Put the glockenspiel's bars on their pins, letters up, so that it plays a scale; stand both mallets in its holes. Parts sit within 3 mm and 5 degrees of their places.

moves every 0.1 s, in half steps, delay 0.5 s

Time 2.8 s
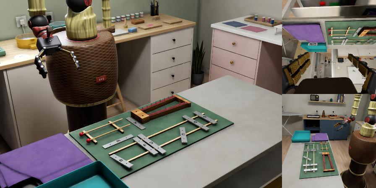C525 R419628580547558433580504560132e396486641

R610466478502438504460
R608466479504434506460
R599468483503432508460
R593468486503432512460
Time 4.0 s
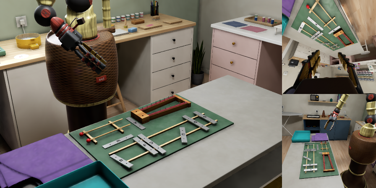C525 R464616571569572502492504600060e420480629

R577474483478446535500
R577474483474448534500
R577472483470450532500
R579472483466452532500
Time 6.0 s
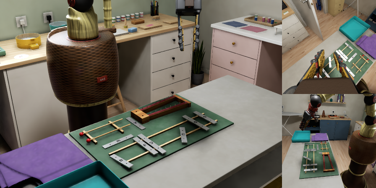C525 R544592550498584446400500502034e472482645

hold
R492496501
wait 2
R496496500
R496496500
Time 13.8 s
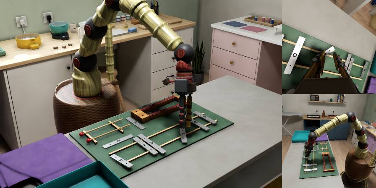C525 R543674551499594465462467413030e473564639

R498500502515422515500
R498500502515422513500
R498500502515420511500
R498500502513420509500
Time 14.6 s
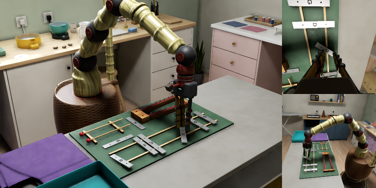C525 R543675551499599486571491430030e475570631

R498506502506462500500
R498508502502482500500
R498508500502494500500
hold
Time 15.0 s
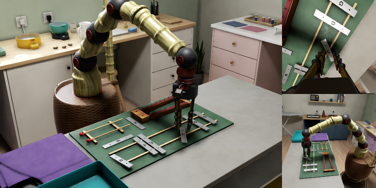C525 R543676551499600496597500476030e476573627

hold
hold
hold
R496496502
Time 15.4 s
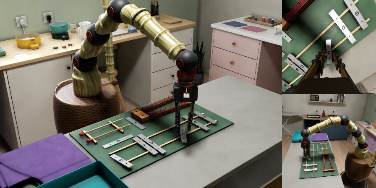C525 R543678551499600500600501498030e476574626

R496500502500500500504
R496508502
R498516502
R498522502
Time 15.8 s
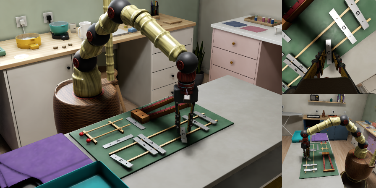C525 R543678551499600501600501499030e477575625

R498522502498500500500
R496514502
R498504502
R498498500
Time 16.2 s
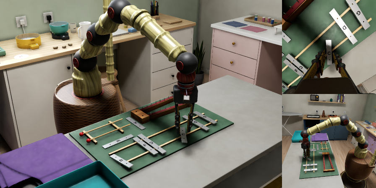C525 R543680552499600501600501499030e477575625

R498498500500500500479
hold
hold
hold
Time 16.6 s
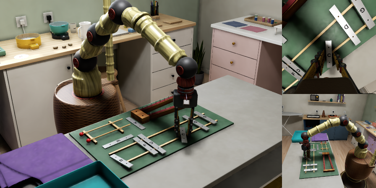C525 R543684552499600500600501498034e477576625

hold
hold
hold
hold
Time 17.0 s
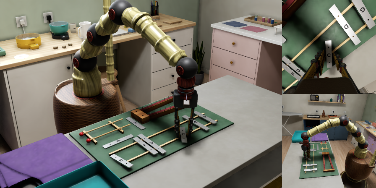C525 R543684552499600500600501498033e478576625

hold
hold
hold
hold
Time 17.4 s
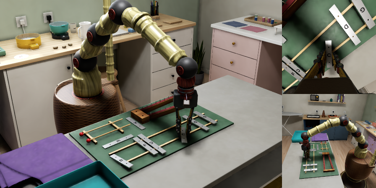C525 R543684552499600500600501498022e477576625

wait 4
R496482504
R493466508500504498500
R483448521500524498500
R467444536500548500500
R459452545500566500500
R456468549502574500500
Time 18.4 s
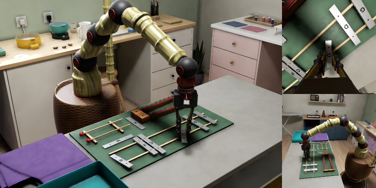C525 R543684552499600500600501498021e477576625

R459486545502578500500
R461494543502578500500
R461496541502578500500
R463496542500578500500
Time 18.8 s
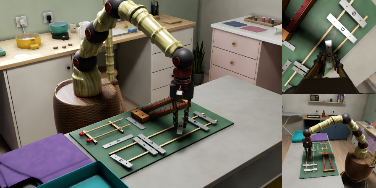C525 R539675556500600499597500477021e473570629

R463496540500578500500
R465496540502578500500
R465494538502578498500
R463496538502578498500
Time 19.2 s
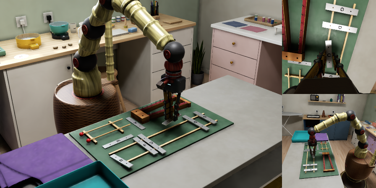C525 R531673566500600500567500426021e465561638

R463498540500578500500
R463496542502578500500
R463496542502578500500
R459496545502578500500
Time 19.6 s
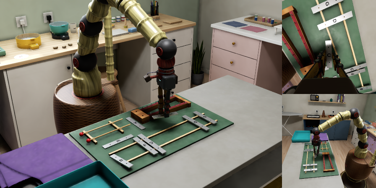C525 R524672574500600500519500402021e460556644

R454500549502574500500
R456500549502570500500
R459506545502556500500
R465510538500540500500
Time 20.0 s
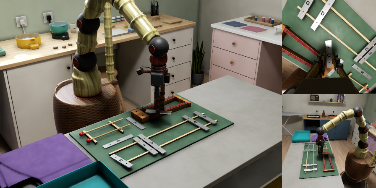C525 R517672582501600500466500406021e454552651

R476510524500520500500
R487506513
hold
hold
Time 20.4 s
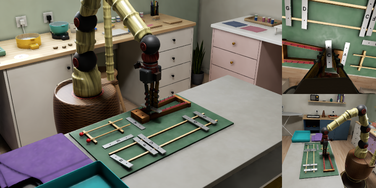C525 R509673591501600500429501430021e449550656

hold
hold
R498498500502500500500
R498502498
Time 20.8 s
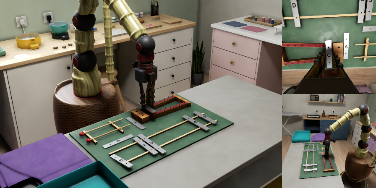C525 R506675595501600500421501439021e446548660

R498504498502500502500
R498506500
R498504502
R498504502
R498504500
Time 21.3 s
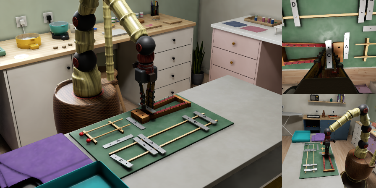C525 R506676595500600501421501439021e447549659

R498506500
R498504500
hold
hold
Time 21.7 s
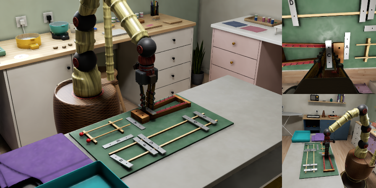C525 R506677595499600502421500439021e447549658

hold
R496498500500500500510
R496498500500500500507
hold
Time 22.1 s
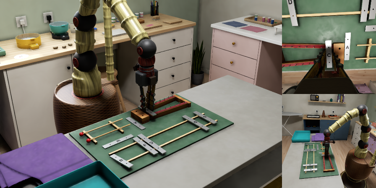C525 R506679595499600501421500439021e448549658

R498496502
hold
hold
hold
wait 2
